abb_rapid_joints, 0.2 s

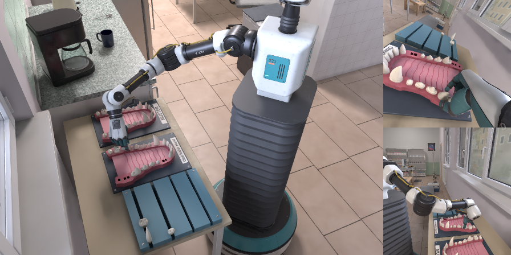R joints -2 65 71 106 -63 -59, 360 -549 28, -5 15 -99, 85 52 4, 15, tips 15 26 125, 15 67 126, 7 45 64, -10 42 57, -22 42 51. Torso joints 400. Base. Camera 1180 159 1145, -65 -31 -69, -42 91 0
MoveAbsJ [-2.3,65.0,71.1,105.5,-62.5,-59.0], vmax, fine, tool0;
g_MoveTo 14.8;
Set_thumb [15.1,26.1,124.7];
Set_index [14.6,66.9,126.0];
Set_middle [6.7,44.9,64.1];
Set_ring [-10.1,41.9,56.7];
Set_little [-22.2,41.5,51.2];
Set_torso [400.3];
Set_base [0.0,0.0,0.0];

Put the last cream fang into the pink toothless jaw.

MoveAbsJ [-5.9,69.9,75.7,109.5,-59.2,-55.3], vmax, fine, tool0;
g_MoveTo 16.4;
Set_thumb [15.1,24.2,124.6];
Set_index [14.4,69.0,126.0];
Set_middle [6.7,44.2,70.2];
Set_ring [-10.1,40.3,63.0];
Set_little [-21.2,39.1,55.8];
Set_base [0.1,0.0,0.0];
